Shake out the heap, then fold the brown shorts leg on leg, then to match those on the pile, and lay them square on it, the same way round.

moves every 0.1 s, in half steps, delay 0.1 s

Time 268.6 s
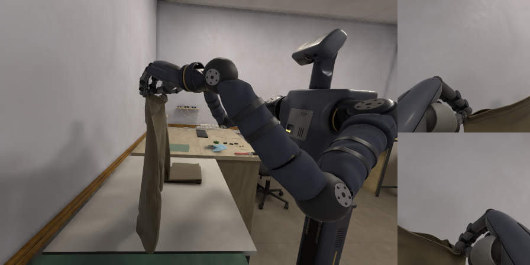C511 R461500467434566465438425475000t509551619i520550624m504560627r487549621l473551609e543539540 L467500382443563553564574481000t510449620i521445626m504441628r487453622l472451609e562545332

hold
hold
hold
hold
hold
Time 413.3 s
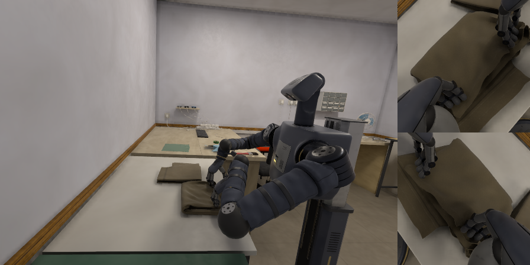C511 R536621497530595501413528460062t515508625i521585625m504585626r487586622l472588610e594578569 L539621451529596504594473479062t515492625i521415626m504415625r488414622l472412609e529586366

R490454500 L490454500e483470507
R479446497 L479446497e473442499
R472446497 L472446497e474436498
R480466499 L480466499
R494488499 L493488500
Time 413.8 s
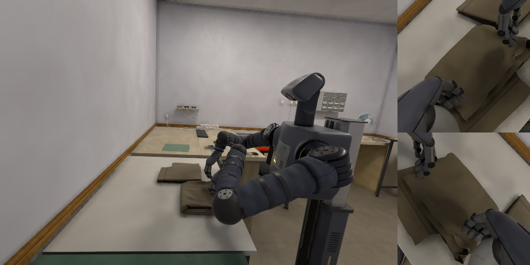C511 R531610497530595501413528459062t515508625i521585625m504585626r487586622l472588610e587578567 L534610450529596504594472479062t515492625i521415626m504415625r488414622l472412609e524575367

hold
R500500500
hold
R500492500e498488501 L499492498e500492500
R500476500e501474502 L500476500e500476500
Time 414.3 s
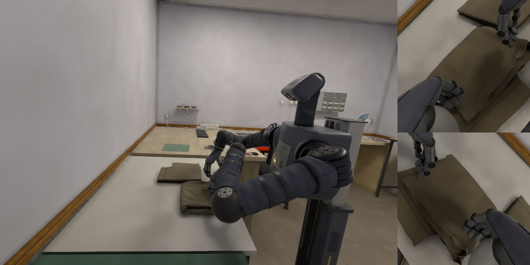C511 R531609497530595501413528459062t515508625i521585625m504585626r487586622l472588610e587578567 L534609450529596504594472479062t515492625i521415626m504415625r488414622l472412609e524574367

R500460500e500460500 L500460500e500462500
R500450500e497456499 L502452499e498454501
R500450500e496458501 L502450499e498454501
R500456500e497460499 L500456500e498458501
R502462499e500462500 L500462500e501462502
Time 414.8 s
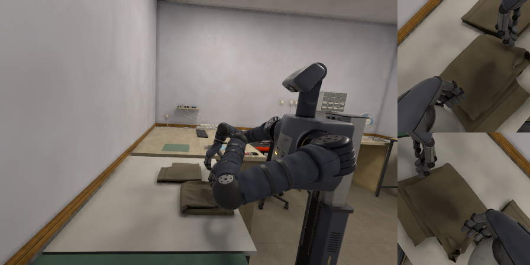C511 R531596497530595501413528460062t515508625i521585625m504585626r487586622l472588610e586567567 L534596451529596504594473479062t515492625i521415626m504415625r488414622l472412609e524563367

R502462499e500460500 L500460500e500462500
R500460500e500460500 L500460500e500460500
R500462500e500460500 L500462500e500460500
R500464500e502462499 L500464500e502462499
R500472500e504462499 L500472500e503466498
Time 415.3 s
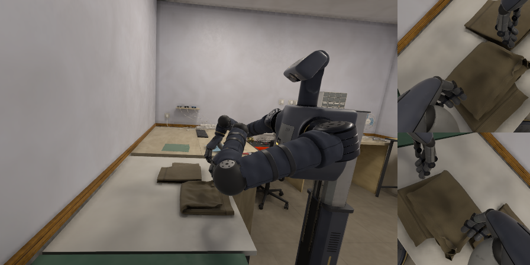C511 R531585497530595501413528459062t515508625i521585625m504585626r487586622l472588610e586556567 L534585451529596504594473479062t515492625i521415626m504415625r488414622l472412609e524552367

R500486500e504478499
hold
hold
hold
L500496500
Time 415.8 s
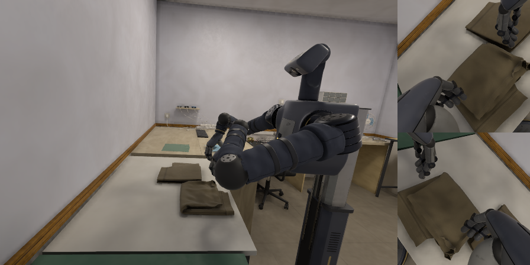C511 R531585497530595501413528459062t515508625i521585625m504585626r487586622l472588610e587553567 L534585451529596504594473479062t515492625i521415626m504415625r488414622l472412609e524550367

hold
B500500494
B500500483
B500500468
R502500503 B500500455
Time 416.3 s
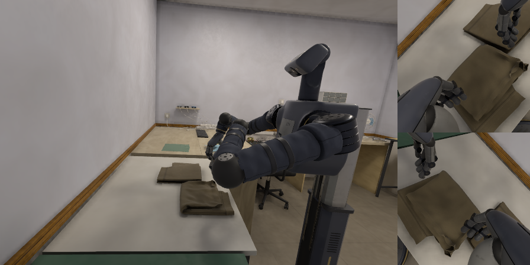C511 R534585501530595499411528464062t515508625i521585625m504585626r487586622l472588610e593553568 L535585454529596503593473474062t515492625i521415626m504415625r488414622l472412609e521550371

L502500503 B500500445
B500500437
B500500430
L500500500 B500500426
B500500424
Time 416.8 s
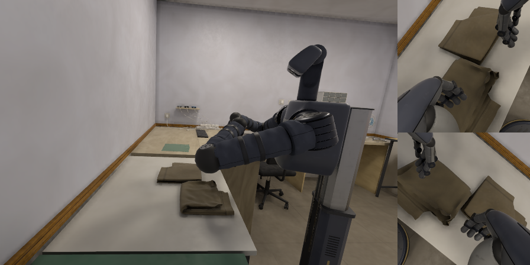C511 R552585520529595492405528486062t515508625i521585625m504585626r487586622l472588610e626553571 L542585475529596495584473453062t515492625i521415626m504415625r488414622l472412609e508550397

B500500426
B500500429
B500500435
B500500444
B500500454
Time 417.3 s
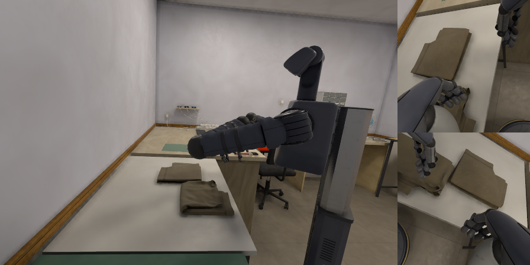C511 R576585535526595485404527511062t515508625i521585625m504585626r487586622l472588610e660553566 L555585494527596488569473433062t515492625i521415626m504415625r488414622l472412609e502550427

B500500466
B500500479
hold
R496500498 L498500497 B500500498
B500500499
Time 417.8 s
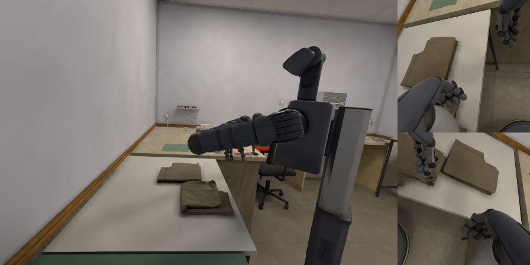C511 R583585538525595483405528518062t515508625i521585625m504585626r487586622l472588610e669553562 L559585498526596486564473428062t515492625i521415626m504415625r488414622l472412609e502550436

B500500497
B500500495
B500500493
B500500491
B500500490
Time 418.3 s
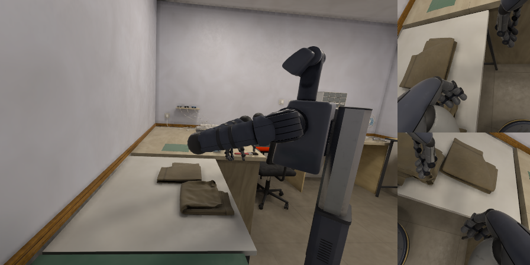C511 R585585539524595483406528519062t515508625i521585625m504585626r487586622l472588610e671553561 L560585499526596486563473427062t515492625i521415626m504415625r488414622l472412609e502550438

B500500489
B500500488
B500500486
B500500486
B500500485
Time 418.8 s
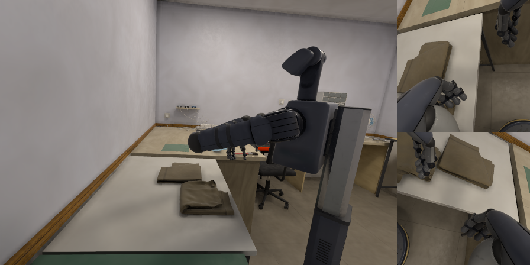C511 R591585540523595481407528524062t515508625i521585625m504585626r487586622l472588610e677553559 L563585502525596485559473424062t515492625i521415626m504415625r488414622l472412609e502550444

B500500484
B500500483
B500500483
B500500483
B500500483
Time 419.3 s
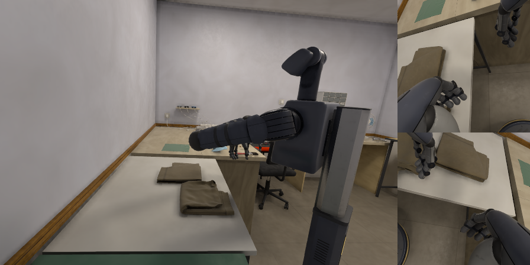C511 R597585542522595480409528530062t515508625i521585625m504585626r487586622l472588610e685553555 L567585506524596483554473420062t515492625i521415626m504415625r488414622l472412609e503550451

B500500482
B500500482
B500500482
B500500483
B500500483
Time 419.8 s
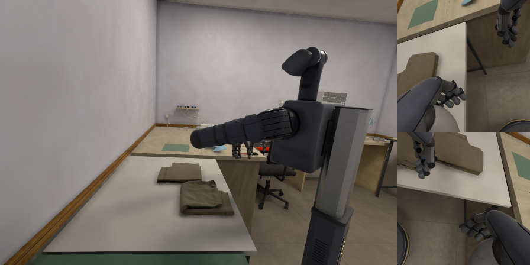C511 R604585543521595479411528536062t515508625i521585625m504585626r487586622l472588610e693553551 L572585509523596482549473417062t515492625i521415626m504415625r488414622l472412609e504550459

B500500484
B500500485
B500500485
B500500486
B500500487
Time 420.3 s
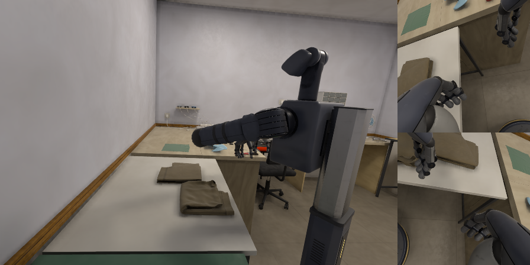C511 R610585544520595477413528541062t515508625i521585625m504585626r487586622l472588610e699553546 L576585512522596480544473414062t515492625i521415626m504415625r488414622l472412609e505550466

B500500489
B500500490
B500500491
B500500492
B500500493
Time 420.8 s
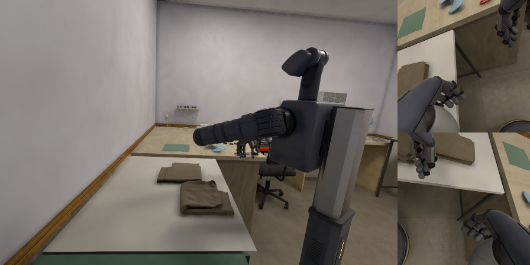C511 R614585544519595477415528544062t515508625i521585625m504585626r487586622l472588610e703553543 L579585513521596480541473413062t515492625i521415626m504415625r488414622l472412609e507550470

B500500495
B500500497
hold
hold
hold
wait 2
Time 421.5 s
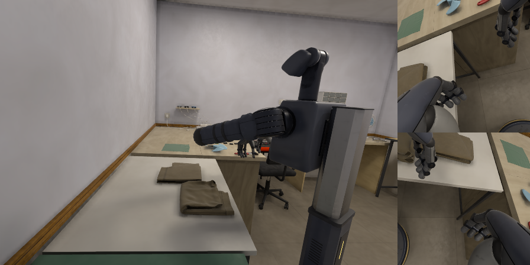C511 R615585545519595477415528545062t515508625i521585625m504585626r487586622l472588610e704553542 L580585514521596479540473412062t515492625i521415626m504415625r488414622l472412609e507550471

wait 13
B501500500
B503500500
B504500500
hold
hold
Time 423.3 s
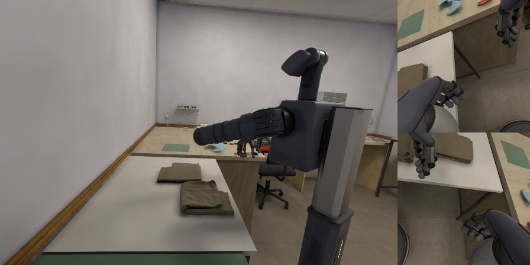C511 R614585546519595477415528545062t515508625i521585625m504585626r487586622l472588610e704553543 L579585515521596479540473412062t515492625i521415626m504415625r488414622l472412609e506550472

hold
hold
hold
hold
hold
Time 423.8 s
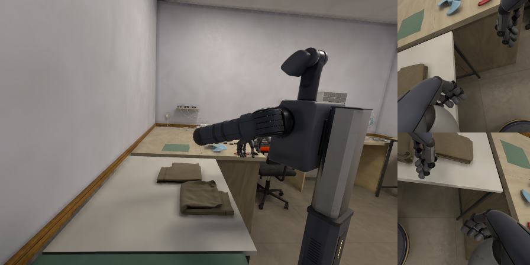C511 R614585545519595477415528545062t515508625i521585625m504585626r487586622l472588610e704553543 L579585515521596479540473412062t515492625i521415626m504415625r488414622l472412609e506550472

hold
hold
hold
hold
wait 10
B499500500
